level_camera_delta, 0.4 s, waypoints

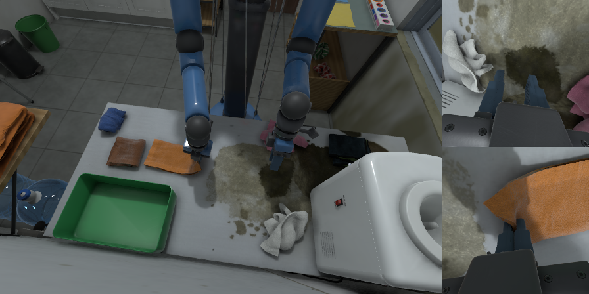R -74 735 329, -8 100 1, -98 -8 20, 5. L 196 638 271, -5 94 -34, 14 34 93, 32. Base. Camera 1540, 2 89 46, 100 -2 0

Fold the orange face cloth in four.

R498495500500500499495 L500500500 B500500500
